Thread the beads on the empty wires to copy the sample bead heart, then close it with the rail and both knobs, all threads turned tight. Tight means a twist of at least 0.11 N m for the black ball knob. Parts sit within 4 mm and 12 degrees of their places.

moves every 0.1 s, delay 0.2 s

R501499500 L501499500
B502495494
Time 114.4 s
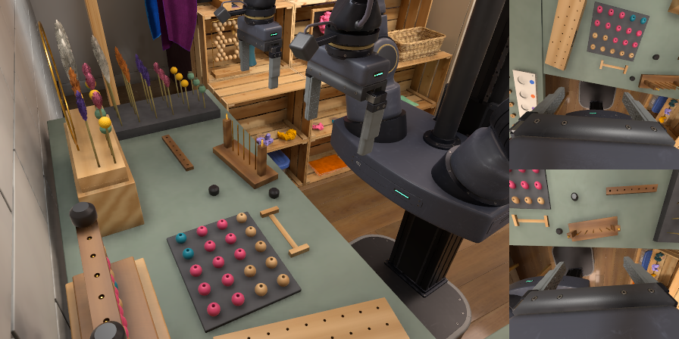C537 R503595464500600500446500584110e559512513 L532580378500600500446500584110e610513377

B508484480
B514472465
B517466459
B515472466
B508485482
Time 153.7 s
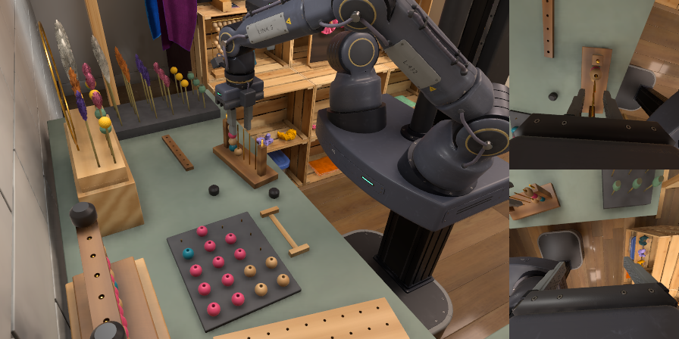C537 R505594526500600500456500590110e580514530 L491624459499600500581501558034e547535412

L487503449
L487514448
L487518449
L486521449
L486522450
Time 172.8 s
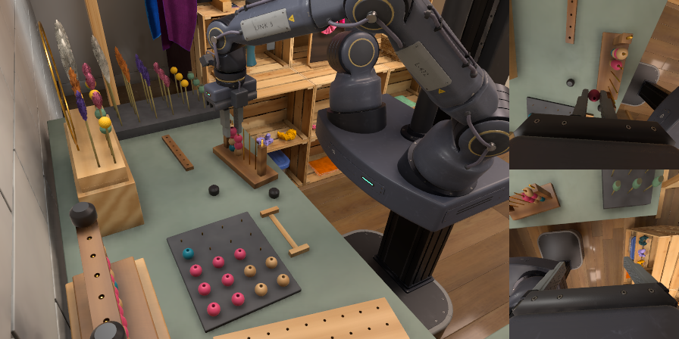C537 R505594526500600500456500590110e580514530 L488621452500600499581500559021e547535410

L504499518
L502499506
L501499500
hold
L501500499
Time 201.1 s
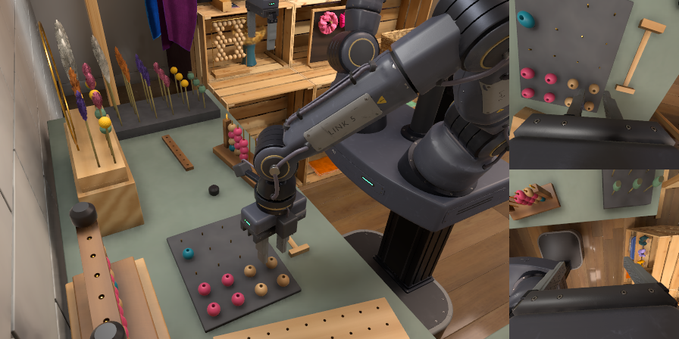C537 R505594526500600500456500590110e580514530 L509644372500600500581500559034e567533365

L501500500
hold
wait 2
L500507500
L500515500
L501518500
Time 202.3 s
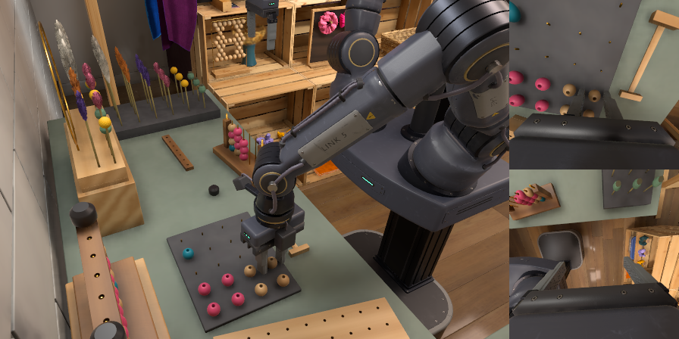C537 R505594526500600500456500590110e580514530 L509651372500600500581500559034e563537365

hold
hold
hold
hold
hold
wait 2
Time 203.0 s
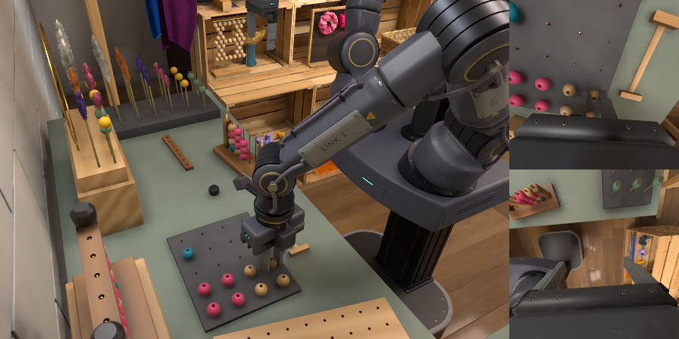C537 R505594526500600500456500590110e580514530 L509651372500600500581500559022e563537365

L501484501500500500493
L500469504
L497463519
L495466536
L493473548
L491478554
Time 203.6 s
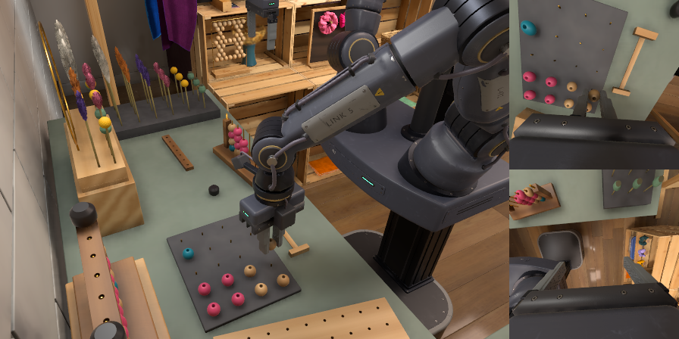C537 R505594526500600500456500590110e580514530 L508638379500600500581500559021e568530369

L491482556
L491483554
L491483555
L492483555
L492484555
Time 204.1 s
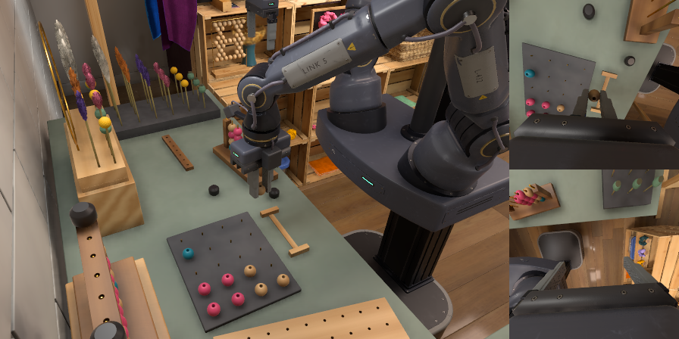C537 R505594526500600500456500590110e580514530 L502628408500600500581500559021e563527382

L491484554
L491486555
L492489555
L492494555
L491498556
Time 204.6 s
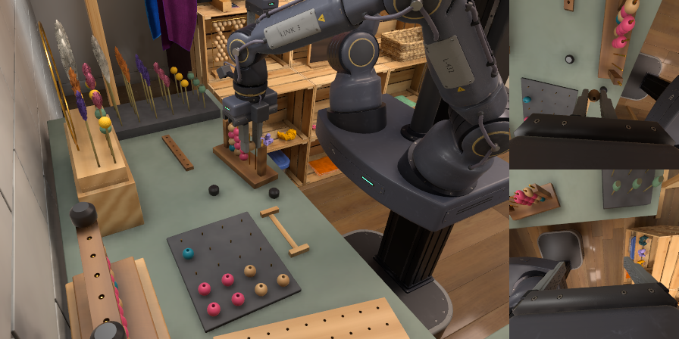C537 R505594526500600500456500590110e580514530 L498621436501600500581500559021e555528397

L493500548
L495500537
L498499520
hold
hold
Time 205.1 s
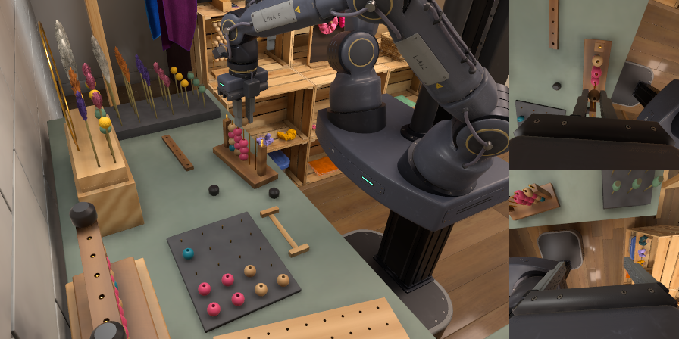C537 R505595526500600500456500590110e580514530 L494621459501600500581500559021e549533412

hold
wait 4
L501498499
hold
hold
hold
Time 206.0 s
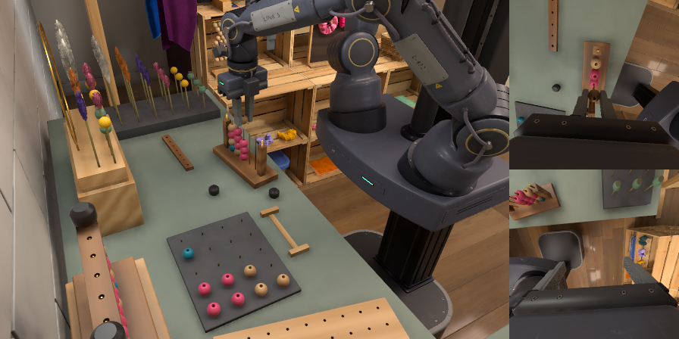C537 R505594526500600500456500590110e580514530 L494621458500600500581500559021e549533411

L502506500
L502512499
L502516499
L501516499
L501519500
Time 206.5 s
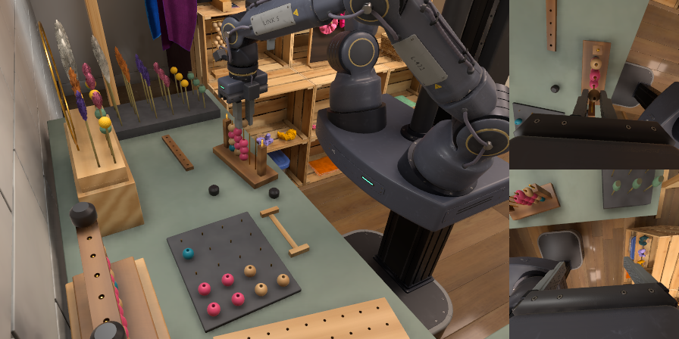C537 R505594526500600500456500590110e580514530 L494625458500600500581500559021e548534412

L501519500500500501513e492508499
L502512500e495506498
L502504499e498502499
hold
hold
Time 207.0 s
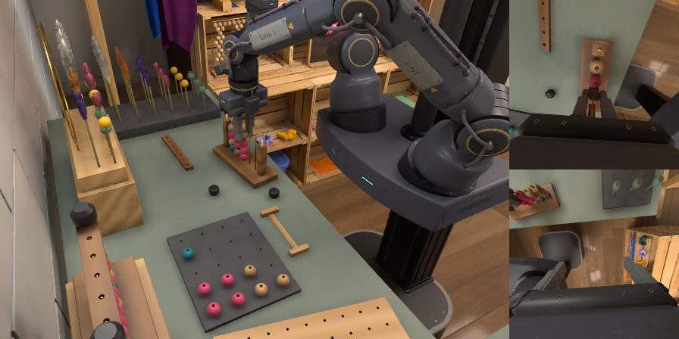C537 R505595526500600500456500590110e580514530 L494632458500600500581500559022e545537412

hold
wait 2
L504484495
L507470489
L508467473
L507478457
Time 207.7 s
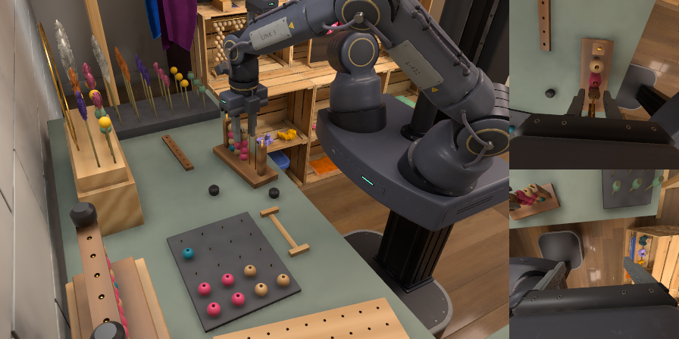C537 R505595526500600500456500590110e580514530 L495628457500600500581500559034e548533409

L504490445
L503500441
L503509441
L503514441
L503517444
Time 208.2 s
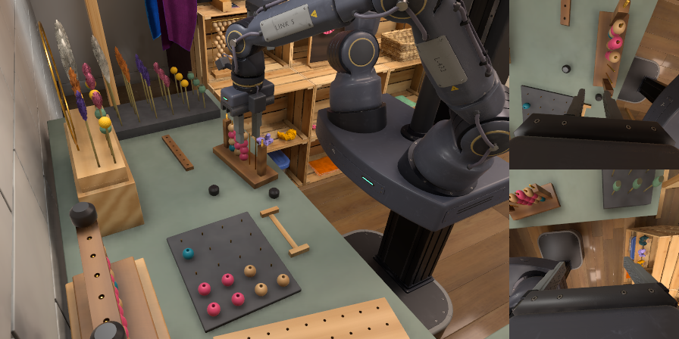C537 R505594526500600500456500590110e580514530 L497622433499600500581500559034e556528393

L502518444
L502519443
L503519443
L503519445500500500500
L502519444
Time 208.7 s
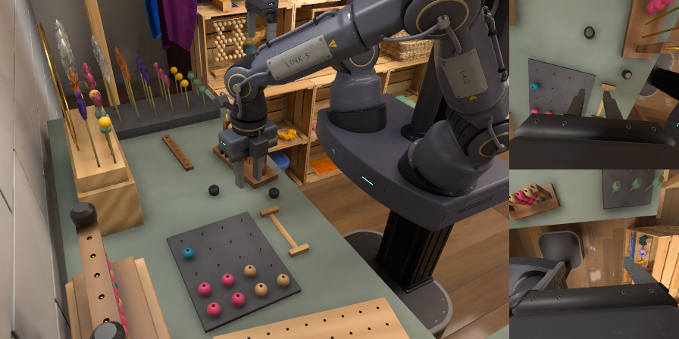C537 R505594526500600500456500590110e580514530 L498631403500600500581500559034e560531378

L502519443
L502519445
L502516454
L502512463
L502506480
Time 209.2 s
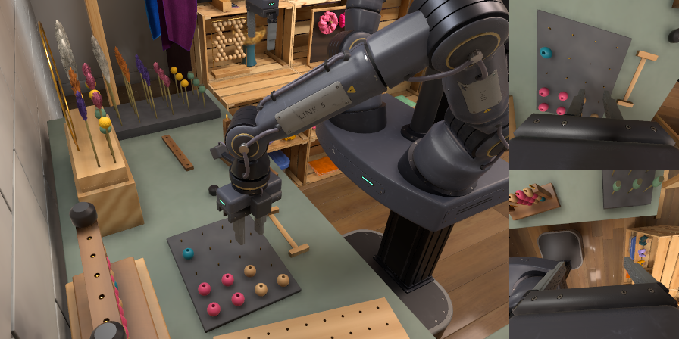C537 R505594526500600500456500590110e580514530 L498641375500600500581500559034e562537366

L501502493
hold
hold
hold
hold
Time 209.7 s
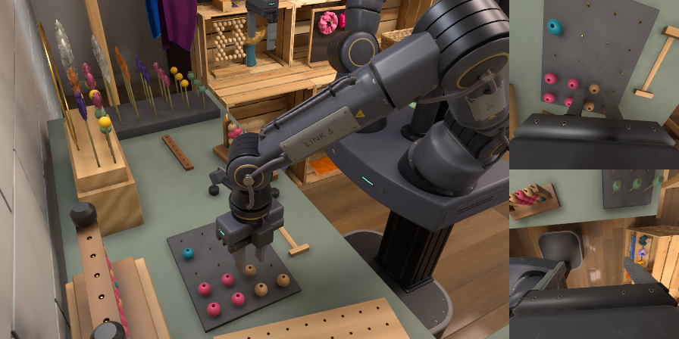C537 R505594526500600500456500590110e580514530 L499644367500600500581500559034e562539364

L501499501
hold
L500499501
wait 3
L501507500
L501514500
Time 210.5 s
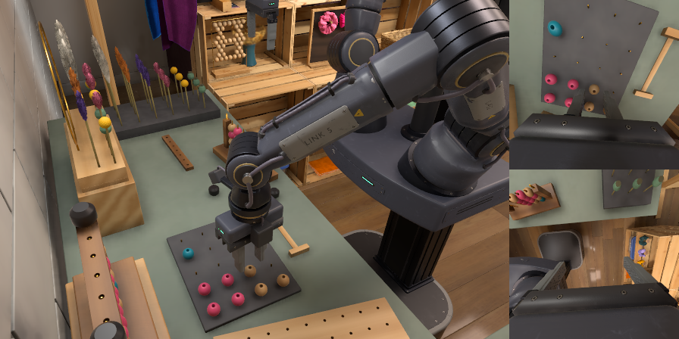C537 R505594526500600500456500590110e580514530 L499644368500600500581500559034e562539364

L501518500
L502516500
L502510500
hold
hold
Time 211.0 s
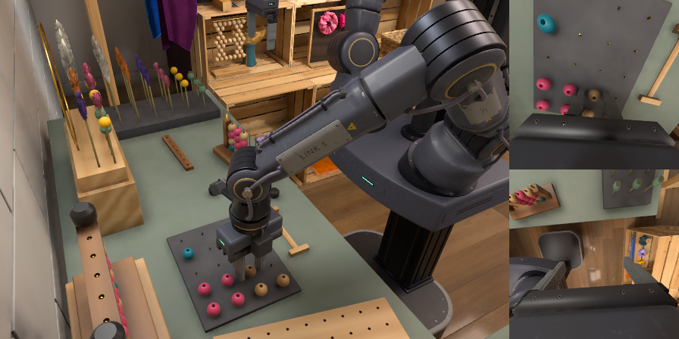C537 R505594526500600500456500590110e580514530 L499651368500600500581500559034e559542363

L501499500500500500485
hold
hold
hold
hold
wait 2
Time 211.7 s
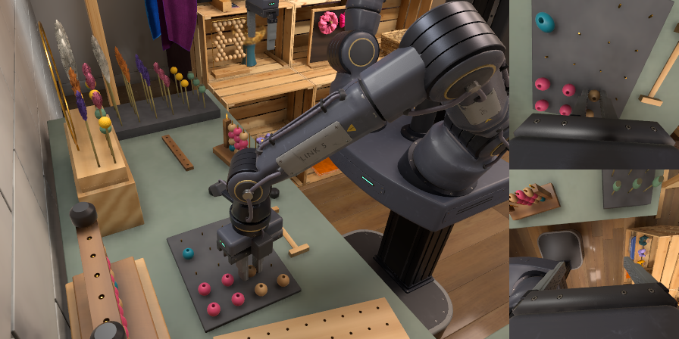C537 R505594526500600500456500590110e580514530 L499651367500600500581500559022e559542363

hold
L501485500500500500493
L500470504
L500462519
L501467536
L501474548
L500480552
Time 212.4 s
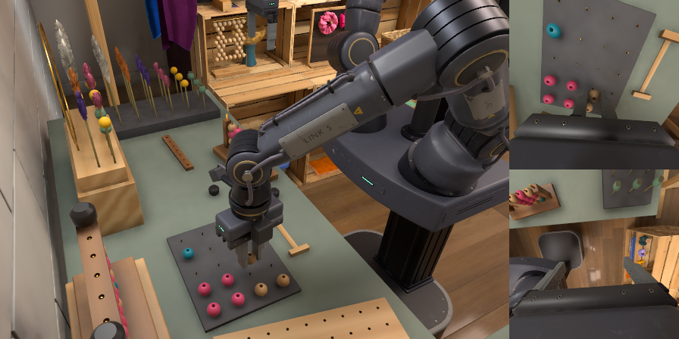C537 R505594526500600500456500590110e580514530 L499640372500600500581500559021e563535368

L500483555
L500484556
L500484555
L501484555
L501484555
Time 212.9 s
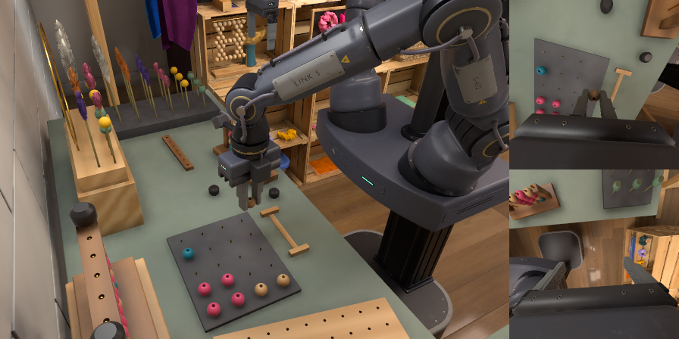C537 R505594526500600500456500590110e580514530 L498630400500600500581500559021e561529380

L500484555
L500486555
L501488556
L501491556
L500495555
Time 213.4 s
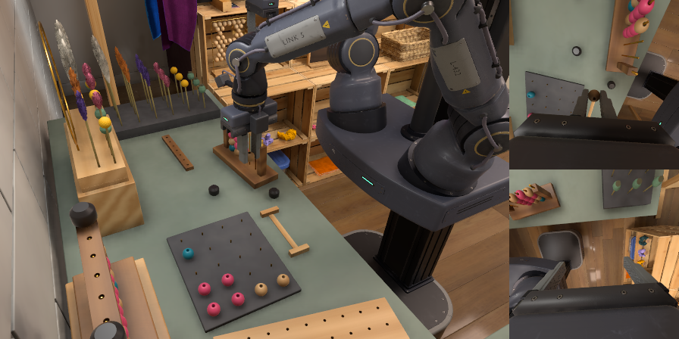C537 R505594526500600500456500590110e580514530 L498623429500600500581500559021e557527395

L500498548e488508525
L501499535
L501499519
hold
hold
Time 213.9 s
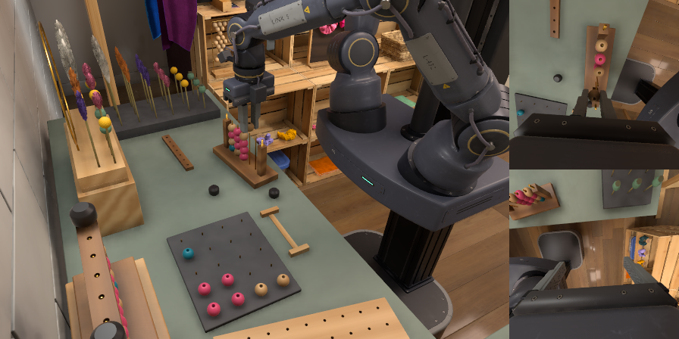C537 R505595526500600500456500590110e580514530 L497621453500600500581500559021e552530406

hold
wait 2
L502499499
hold
hold
L501500499
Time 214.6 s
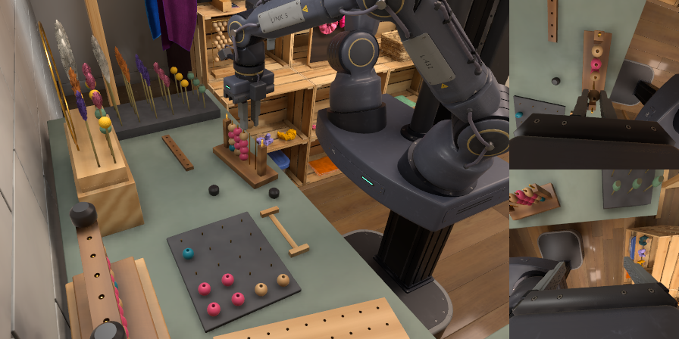C537 R505594526500600500456500590110e580514530 L498621453500600500581500559021e552530406

hold
L501501499
L502506499
L502512499
L501520499
L501526500
L501534500
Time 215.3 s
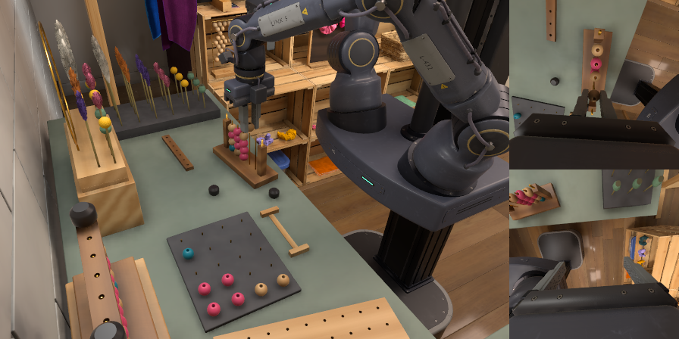C537 R505594526500600500456500590110e580514530 L498625453500600500581500559021e550532407

L501539499
L502538499
L501528500500500500513
L501515500
L501505500
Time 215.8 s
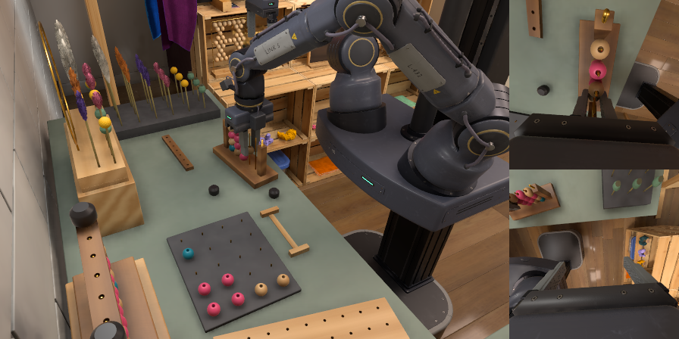C537 R505594526500600500456500590110e580514530 L498643453500600500581500559021e544539410

hold
hold
hold
L503483497
L505466494
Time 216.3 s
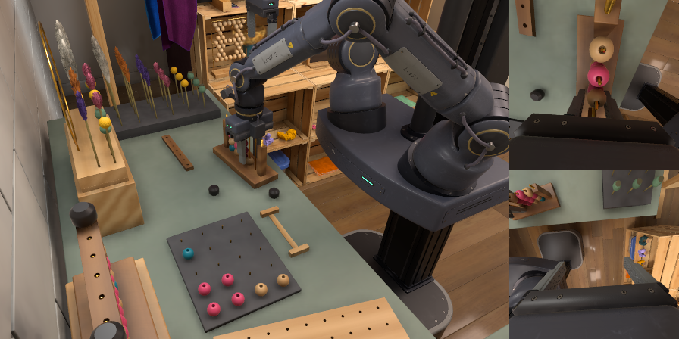C537 R505594526500600500456500590110e580514530 L498645453501600500581500559034e543540410

L506451492
L507447488
L503457475
L499471459
L495491447500500500500
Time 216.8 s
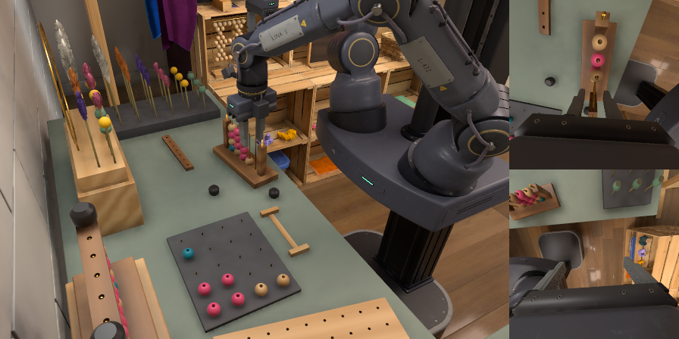C537 R505595526500600500456500590110e580514530 L500625449500600500581500559034e553529403

L494503443
L493512442
L493515443
L493517444
L494518443
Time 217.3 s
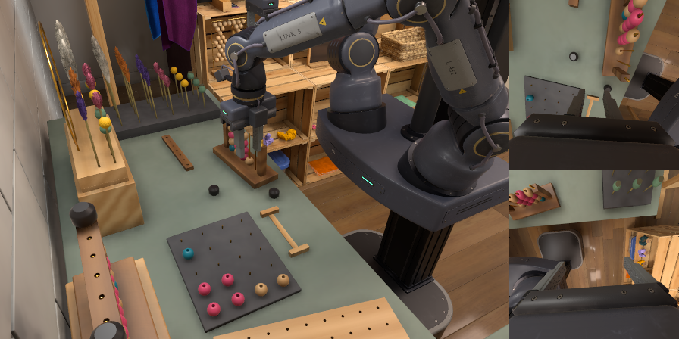C537 R505594526500600500456500590110e580514530 L496624422500600500581500559034e557529388

L494518443
L493518443
L493518445
L493519444
L493518445
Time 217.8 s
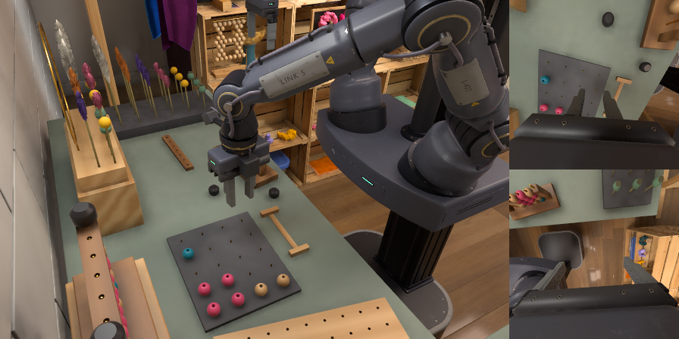C537 R505594526500600500456500590110e580514530 L493634392500600500581500559034e557535374

L493518445
L495514454
L496511464
L498506479
hold
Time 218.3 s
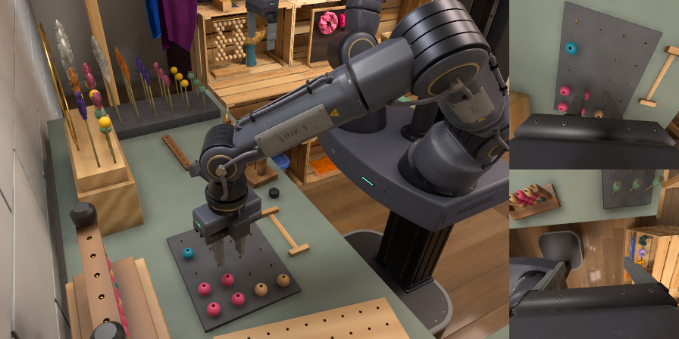C537 R505594526500600500456500590110e581514530 L489643366500600500581500559034e556544364

hold
hold
hold
hold
L501499501
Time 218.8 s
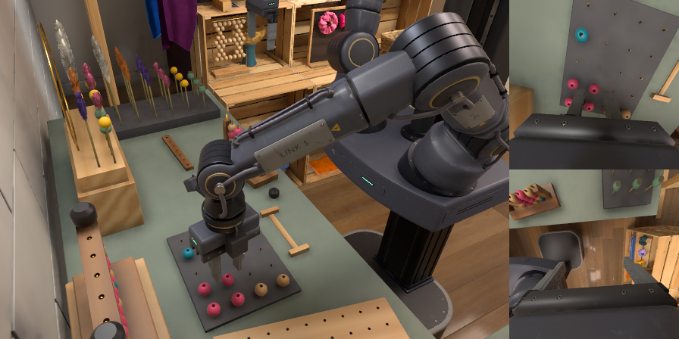C537 R505594526500600500456500590110e581514530 L488644362500600500581500559034e556545364

hold
L500499501
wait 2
L501507500
L501514500
L502518500
L501516500
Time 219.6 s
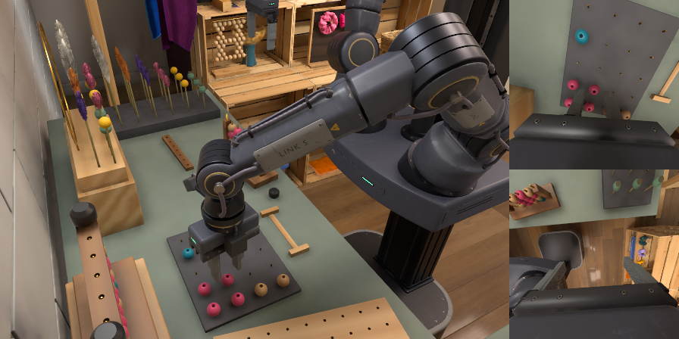C537 R505594526500600500456500590110e580514530 L488646362500600500581500559034e555547364

L501509500
L501503500
hold
L501499500500500500485
hold
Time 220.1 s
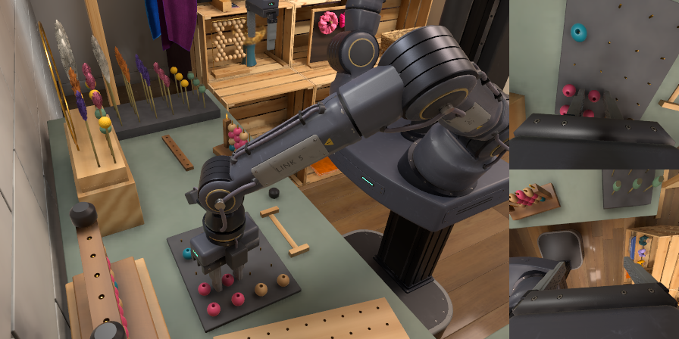C537 R505594526500600500456500590110e581514530 L488651362500600500581500559034e553549363

hold
hold
hold
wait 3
L501485500500500501493
L501472503
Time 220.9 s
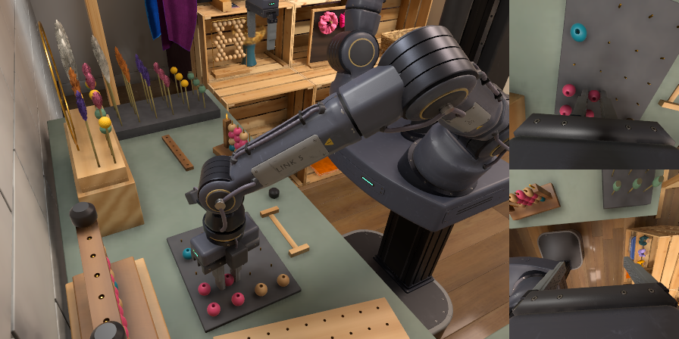C537 R505594526500600500456500590110e581514530 L488651362500600500581500559022e553549363

L502464516
L504467532
L505474544
L507482549500500499500e502485517
L507486552
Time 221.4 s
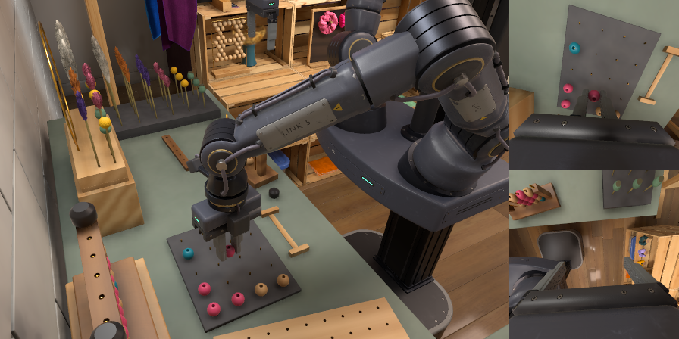C537 R505594526500600500456500590110e581514530 L489637373499600500581501559021e558539369

L507486553
L506487552
L506486552
L506486553
L507487551
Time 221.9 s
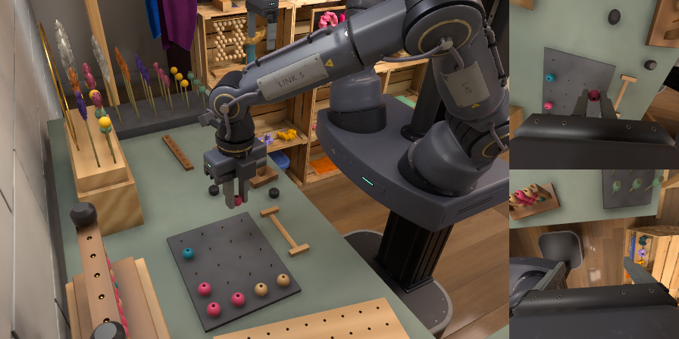C537 R505594526500600500456500590110e580514530 L492630401500600500581500559021e557532380

L507487552
L507487552
L506487551
L506489552
L506491552
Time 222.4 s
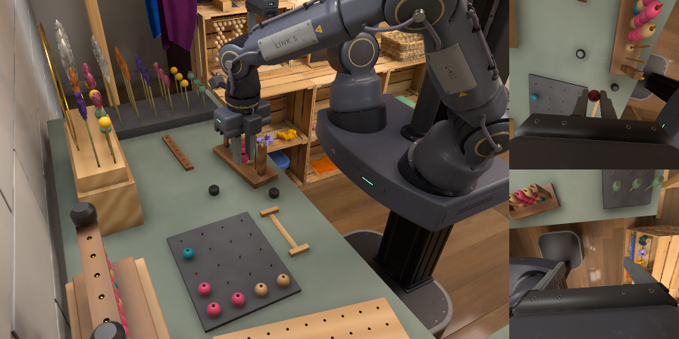C537 R505594526500600500456500590110e580514530 L495623428500600500581500559021e555529393

L507494551
L506497543
L505499533
L503500518
hold
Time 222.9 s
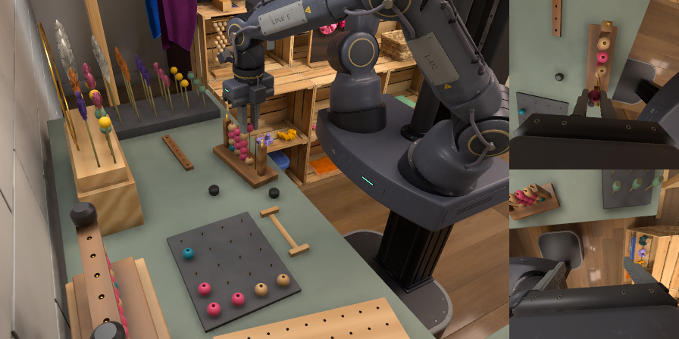C537 R505595526500600500456500590110e580514530 L497621452500600500581500559021e552530406

L501499500
hold
L501500499
L501505499
L501512499
L502518499
